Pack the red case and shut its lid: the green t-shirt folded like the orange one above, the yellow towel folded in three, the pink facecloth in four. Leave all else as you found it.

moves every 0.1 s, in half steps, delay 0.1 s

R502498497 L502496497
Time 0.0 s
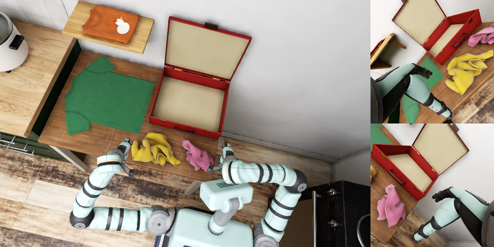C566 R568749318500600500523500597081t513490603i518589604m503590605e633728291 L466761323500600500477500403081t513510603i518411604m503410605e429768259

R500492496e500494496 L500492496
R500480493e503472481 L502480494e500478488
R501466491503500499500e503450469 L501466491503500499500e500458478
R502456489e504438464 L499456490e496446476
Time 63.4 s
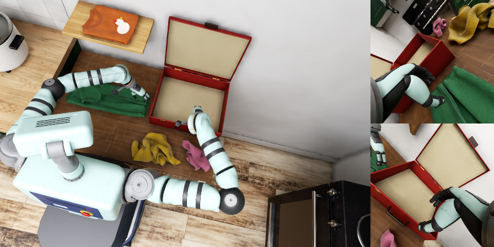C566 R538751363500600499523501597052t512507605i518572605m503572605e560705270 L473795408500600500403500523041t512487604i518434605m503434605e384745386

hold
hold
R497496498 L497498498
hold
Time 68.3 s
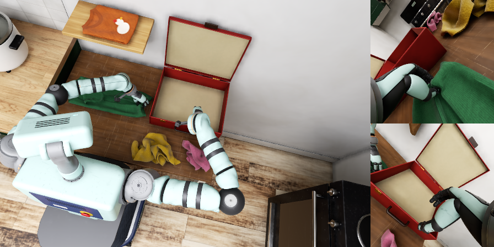C566 R538751362500600499523501597053t512507605i518572605m503572605e560704270 L474809405501600500403501523004t514466602i517450604m503448604e386752383

Lt501490496i500509497m500504499
L493506500t502482492i500514495m500507498
L493504500t502480490i499515494m500507497
L493504500t502479490i499516494
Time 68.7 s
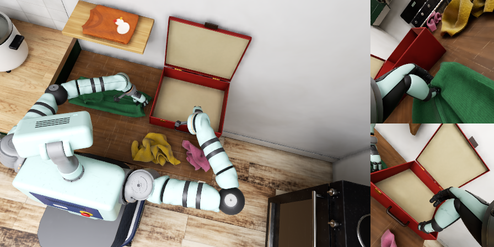C566 R538751362500600499523501597053t512507605i518572605m503572605e560704270 L473809405501600500403501523002t514465602i518451604m503451604e385752384

L493504500t502479489m501507497
L493504500i501517493
L493506500t503478488i500518492m501508497
hold
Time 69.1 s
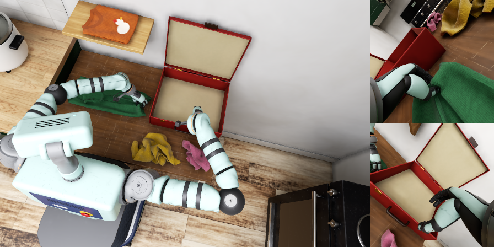C566 R538751362500600499523501597053t512507605i518572605m503572605e560704270 L473809406501600500403501523001t515465602i521452604m504451604e385752384

L494504498i494516493
Lt502477488m500508497
Li498518492
hold
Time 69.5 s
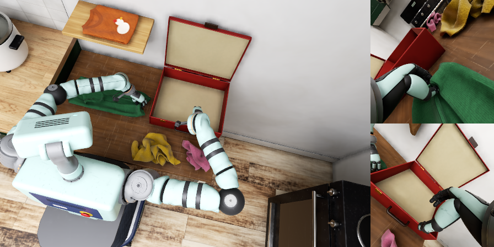C566 R538751362500600499523501597053t512507605i518572605m503572605e560704270 L472808405501600500403501523000t513465602i518452604m504452604e385752384

Lt503476488i499518492m500508497
hold
hold
Li499519491m501508496
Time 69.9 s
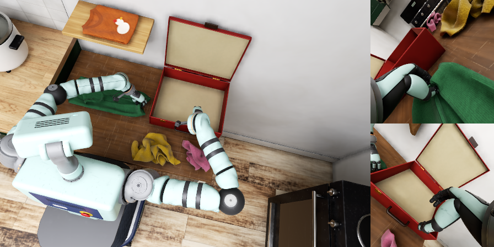C566 R538751362500600499523501597053t512507605i518572605m503572605e560704270 L472808406501600500403501523000t513465603i518452605m503453604e385752384

Lt503475487
L498496499500500500500
L496488500
L492478497m501509496
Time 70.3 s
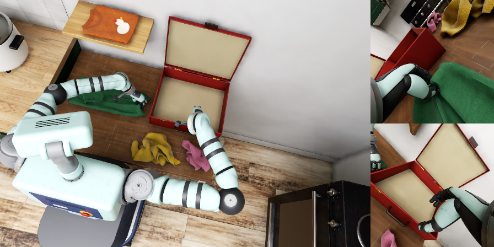C566 R538751362500600499523501597053t512507605i518572605m503572605e560705270 L472808406500600500403500523000t513465603i518452605m503453604e384752384

L489466498
L487462499501502503500
R497496498 L486462500
L485464502500500500500
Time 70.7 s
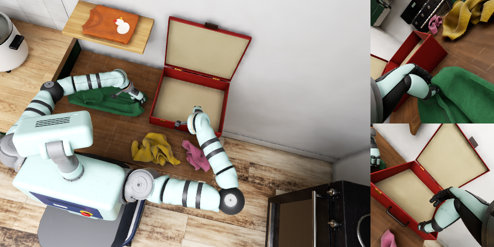C566 R538751362500600499523501597053t512507605i518572605m503572605e559705270 L470801406499600500403499524000t514465603i518452605m505453605e382749385

L479466503
L475466503
L469468504
L466470505
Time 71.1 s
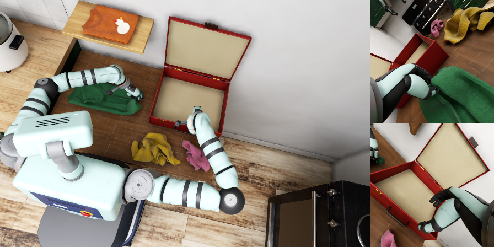C566 R538751363500600499523501597053t512507605i518572605m503572605e559704270 L465794407500600500403499523000t514465603i518452605m505453605e376744387

L466474505
L468480506
L465484506
L463486505
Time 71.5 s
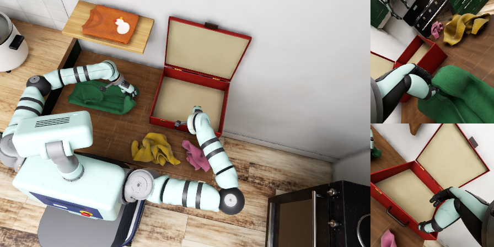C566 R538751362500600499523501597053t512507605i518572605m503572605e559705270 L459790408500600500403500523000t514465603i518452605m505453605e371742387

L463486505
L463486505
L461488506
L461492506
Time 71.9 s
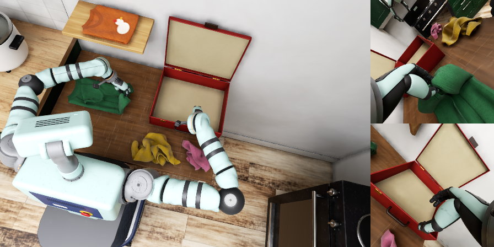C566 R538751363500600499523501597053t512507605i518572605m503572605e559705270 L450787410500600500403500523000t514465603i518452605m505453605e362741386

L460494508
L458492506e472490496
L469494504
L486496500
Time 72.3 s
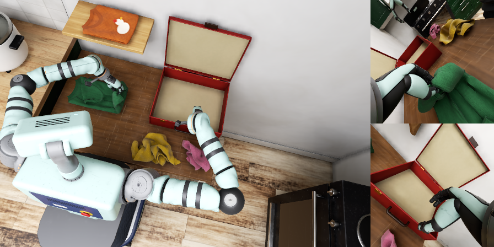C566 R538751363500600499523501597053t512507605i518572605m503572605e560705270 L442786412500600500403500523000t514465603i518452605m505453605e357739385

hold
hold
hold
L498498499
hold
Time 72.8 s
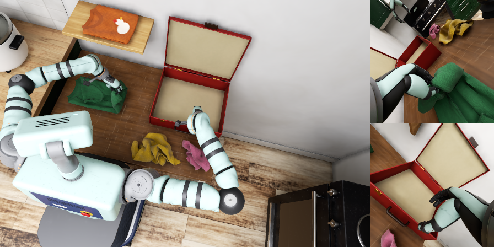C566 R538751363500600499523501597053t512507605i518572605m503572605e560705270 L442786412499600500403499523000t514465603i518452605m505453605e356739385

hold
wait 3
L480496502501500503500
L463496505501500506500
L458498506501500506500
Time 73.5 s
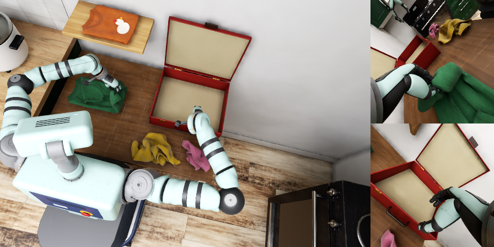C566 R538751363500600499523501597053t512507605i518572605m503572605e560705270 L438786413497600500403497523000t514465603i518452605m505453605e354738385

L458498506501500506500
L461498506501500506500
L461500506501500506500
L461500506501500506500
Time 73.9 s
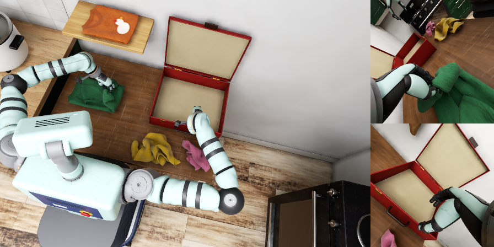C566 R538751363500600499523501597053t512507605i518572605m503572605e560705270 L430786414494600501403494523000t514465603i518452605m505453605e350737384

L461498506501500506500i498520491
L461498506502500508500
L461500506502500508500
L462502507502500508500t503474486
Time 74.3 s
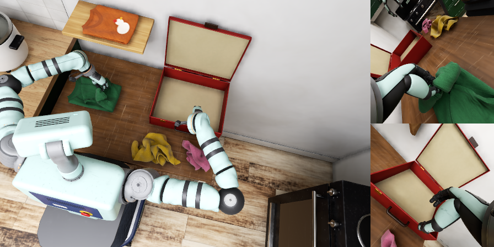C566 R538751363500600499523501597053t512507605i518572605m503572605e560705270 L422787416489599503403488523000t514465603i519452605m505453604e345736382

L462504507502500511500
L461506506503500514500
L461508506503500514500
L463512505504500512500
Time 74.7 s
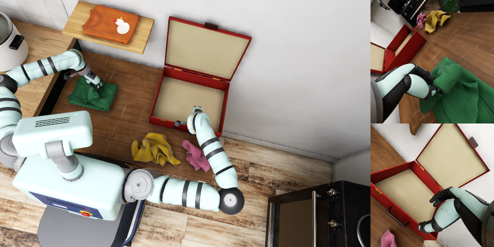C566 R538751363500600499523501597053t512507605i518572605m503572605e560705270 L413789418480598504405480523000t514465603i519453605m505453604e342734381

L465514506504500512500m499509496
L466516505503500514500
L469514504503500514500
L472514503503500514500i497520490
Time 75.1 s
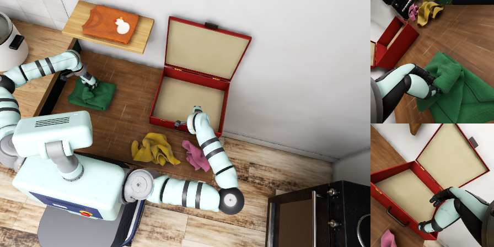C566 R538751363500600499523501597053t512507605i518572605m503572605e560705270 L404793420470595507408469522000t514465603i519453605m503454604e340734380

L472516503505500515500
L475516503504500517500
L477516502502500515500
L479518503505500515500
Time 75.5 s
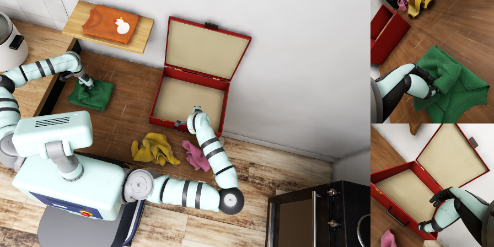C566 R538751363500600499523501597053t512507605i518572605m503572605e560705270 L399796421460591509411459521000t513465603i518453605m503454604e340734380

L482516503506500513500
L488508500502500508500
hold
hold
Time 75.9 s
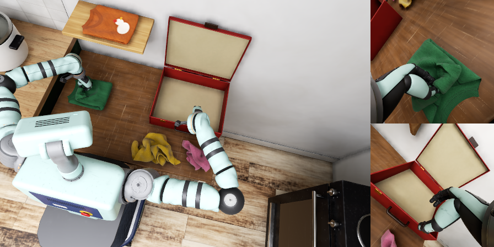C566 R538751363500600499523501597053t512507605i518572605m503572605e559705270 L396800421453588511415452520000t513465603i517453605m503454604e341734380

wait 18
L504498498
L508498495
L510498495
L510498495503500499500
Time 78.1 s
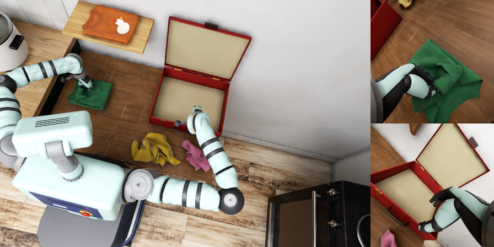C566 R538751363500600499523501597053t512507605i518572605m503572605e559705270 L397800421453588511415452520000t513465603i517453605m503454604e342735381

Lm501508496
hold
hold
L501496498499500497500
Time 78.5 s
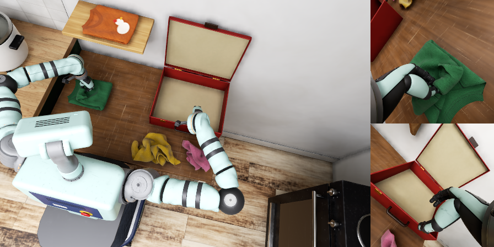C566 R538751363500600499523501597053t512507605i518572605m503572605e559705270 L398800421453588512415452520000t513465603i517453605m503455604e342735381

L504496498499500494500t503478489i499517492m501507497
L504496498497500493500t501490496i500508497m501501499
L504494498497500493500t500503500i500500499m501497500
L505494496499500494500t499509501i500495500m501493501
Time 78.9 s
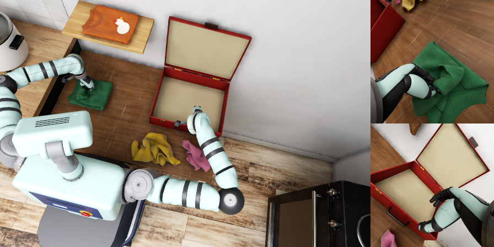C566 R538751363500600499523501597053t512507605i518572605m503572605e559705270 L400799421457590510413456521000t513466603i518452605m503453605e342735381

L505494496499500494500t499507501i500497500m500496500
L504496498498500492500t499511501i500492500m500493500
L504496498498500492500t500504500i500497500m500497500
L504494498499500494500t500506500i500494500m500494500
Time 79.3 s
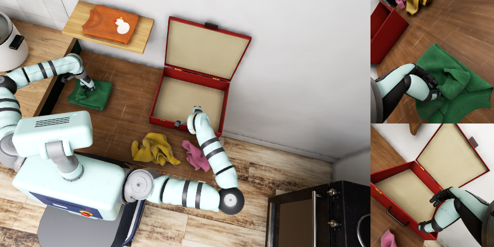C566 R538751363500600499523501597053t512507605i518572605m503572605e560705270 L401799420462592509410461521017t512476604i518446605m503446605e341736380

L504494498499500494500t500502500i500498500m500497500
L504494498499500494500t500505500i500495500m500495500
L504494498499500494500t500503500i500497500m500497500
L504496498498500492500t500505500i500495500m500495500
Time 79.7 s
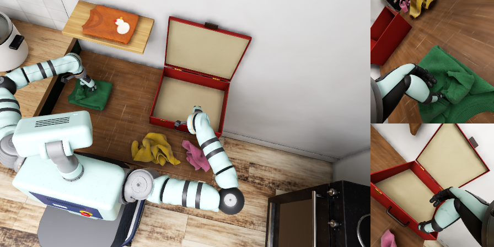C566 R538751363500600499523501597053t512507605i518572605m503572605e559705270 L402798420465593508409464522023t512479604i518443605m503442605e341736380

L504496498498500492500t500503500i500497500m500498500
L504496498499500494500t501505500i500495500m500495500e502498501
L504494498499500494500
hold
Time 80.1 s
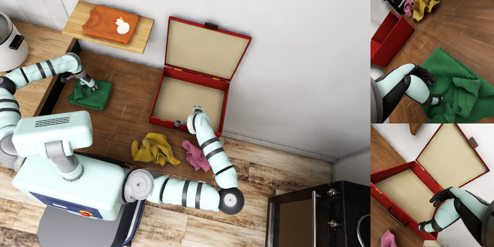C566 R538751363500600499523501597053t512507605i518572605m503572605e559705270 L404798420471595507407470522034t513484604i518437605m503437605e340736380

Lt500502500
L499498497
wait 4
L492504497502500504500
L486510496502500508500
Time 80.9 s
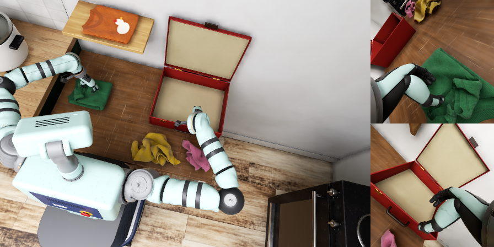C566 R538751363500600499523501597053t512507605i518572605m503572605e559705270 L404798420471596507407470522037t513485604i518436605m503436605e340736380

L484510495502502508500
L483508496504502509500
L482506498502500511500
L481504500504500509500
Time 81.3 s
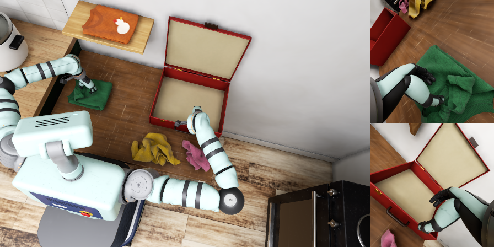C566 R538751363500600499523501597053t512507605i518572605m503572605e560705270 L400801420464593509410463522037t513485604i518436605m503436605e340736379

L479500503501500506500
L476498504
L473498504
L473498504
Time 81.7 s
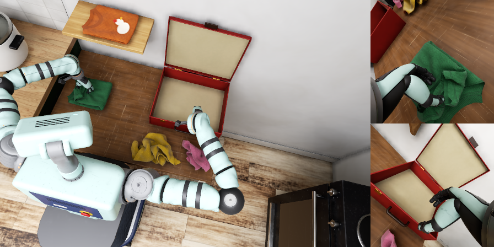C566 R538751363500600499523501597053t512507605i518572605m503572605e560705270 L395801421461591509411460522037t513485604i518436605m503436605e338736378

L473498504
L471498505
L471498505
L471498505
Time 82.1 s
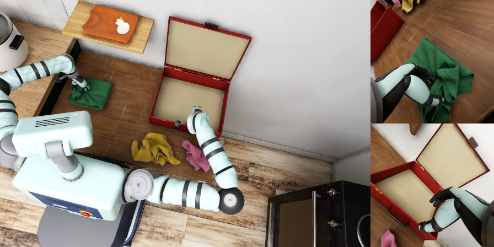C566 R538751363500600499523501597053t512507605i518572605m503572605e560705270 L389802422461592509411460522037t513485604i518436605m503436605e335736377

L468498506
L468498506
L471498505502500501500
L476496504
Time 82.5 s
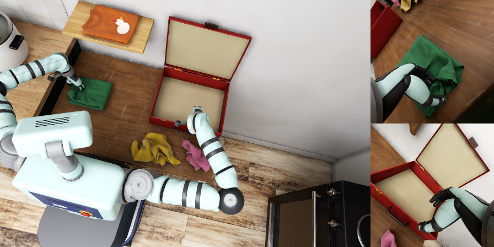C566 R538751363500600499523501597053t512507605i518572605m503572605e560705270 L383802424461592509411460522037t513485604i518436605m503436605e332735375

L485494502
L490492501
L494484498
L497476498
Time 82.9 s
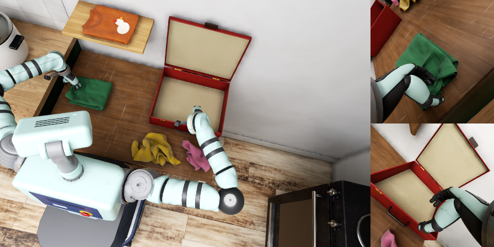C566 R538751363500600499523501597053t512507605i518572605m503572605e559705270 L379801425460591510411459522037t513485604i518436605m503436605e331734374

L497468498
L498464499
L498476499
hold
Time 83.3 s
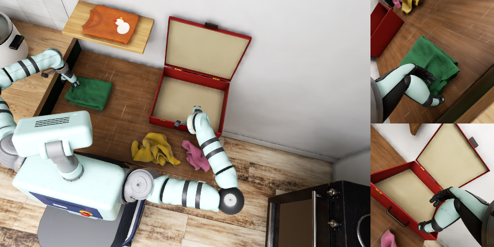C566 R538751363500600499523501597053t512507605i518572605m503572605e559705270 L379795425460591510411459521037t513485604i518436605m503436605e330732374

hold
hold
hold
L499496497
L509492496499500497500i500499500
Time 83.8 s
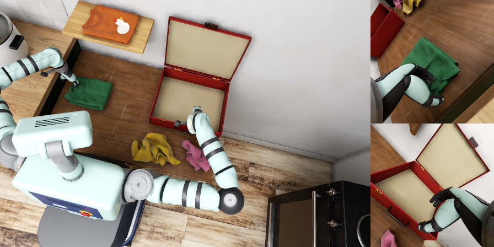C566 R538751363500600499523501597053t512507605i518572605m503572605e559705270 L379794425460591510411459522037t513485604i518436605m503436605e330731374

L530486493496500491500
L547484490495500485500t500501500m500499500
L551484487496500483500
L551486487496500483500i500499500
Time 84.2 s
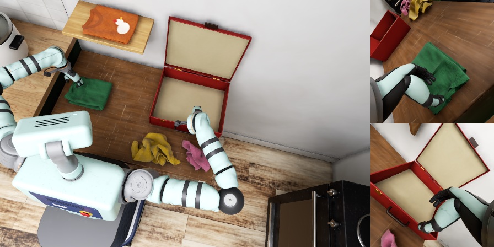C566 R538751363500600499523501597053t512507605i518572605m503572605e559705270 L387792423468594507408467522038t513486604i518435605m503435605e331732375

L550490489496500483500t500501500m500499500
L550492489498498485500t500501500i500499500m500499500e515506510
L552496488498498485500e519506512
L556498486497500486500t500501500i500499500m500499500
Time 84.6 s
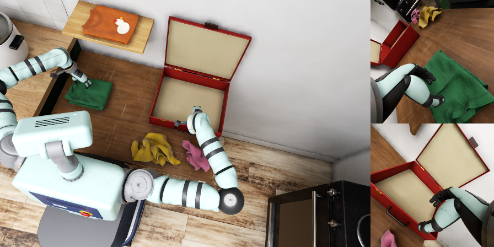C566 R538751363500600499523501597053t512507605i518572605m503572605e559705270 L400791421480598505405480522040t513487604i518434605m503434605e335733377

L557502484497500486500t500501500
L559506485497500486500t500502500i500499500m500499500
L558508487497500486500
L554508487497500486500i500499500m500499500
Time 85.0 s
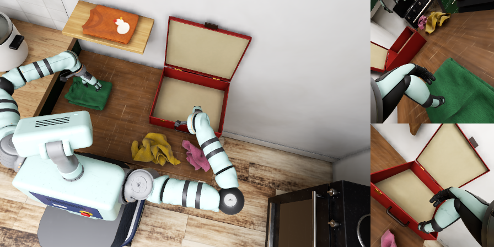C566 R538751363500600499523501597053t512507605i518572605m503572605e559705270 L414793418490599502403490523042t513488604i518434605m503433605e340738379

L545510488498500485500
L535516489497500486500
L524522492498500492500
L515532495499500494500
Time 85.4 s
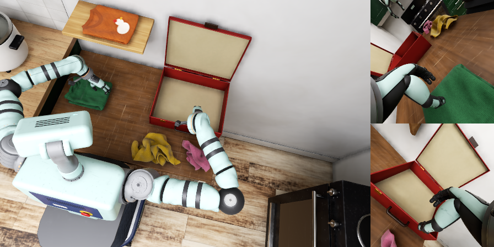C566 R538751363500600499523501597053t512507605i518572605m503572605e559705270 L422796416498600500403498523043t513489604i518433605m503433605e343742380

L509548496
L505546496501500498500
L500522496
L498502499
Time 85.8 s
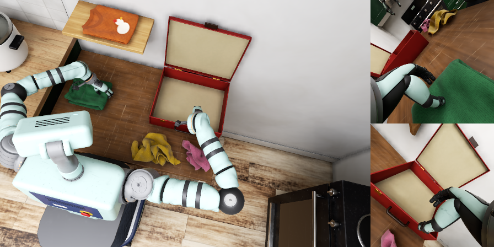C566 R538751363500600499523501597053t512507605i518572605m503572605e560705270 L424805415500600500403500523043t513489604i518433605m503433605e345749380

hold
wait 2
L498500499
L498502499
L499504497
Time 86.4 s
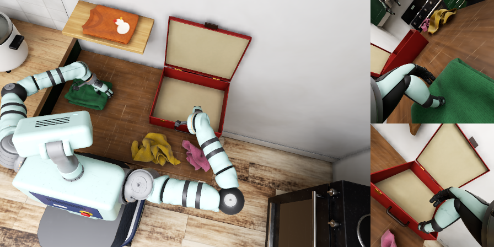C566 R538751363500600499523501597053t512507605i518572605m503572605e560705270 L424805416500600500403500523043t513489604i518433605m503433605e345749380

L499504497
L498502499
L498502499
L499502497
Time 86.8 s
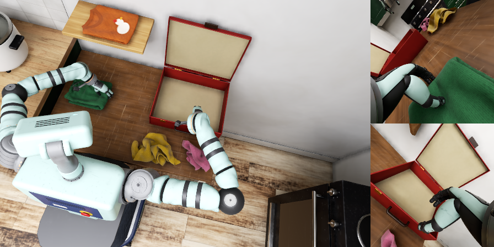C566 R538751363500600499523501597053t512507605i518572605m503572605e560705270 L424807416500600500403500523043t513489604i518433605m503433605e346749379

L499502497
hold
Lt500500501
L498502499
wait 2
L497504498
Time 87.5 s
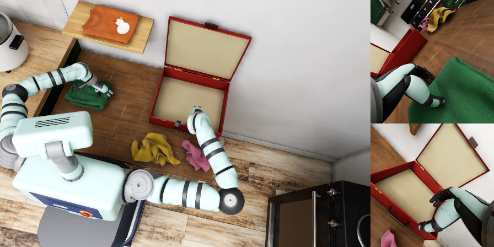C566 R538751362500600499523501597053t512507605i518572605m503572605e560705270 L424807415500600500403500523043t513489605i518433605m503433605e346750379

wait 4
L498502499500500500500
L498504499501500506500
L499504497502500508500t500500499
L499504497502500511500t500501499
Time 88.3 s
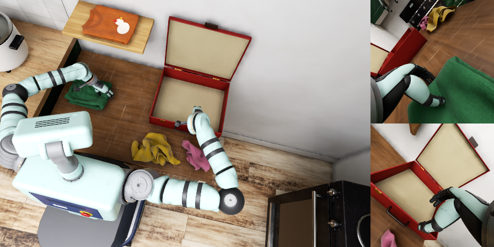C566 R538751362500600499523501597053t512507605i518572605m503572605e560705270 L424807415496600501403496523043t513488605i518433605m503433605e347749380

L499502497502500511500t500499499
L498500499t501492500i500505500m500502500
L496500500501500503500t501483498i499511499m500505499
L494500498t502473494i499517497m500509498
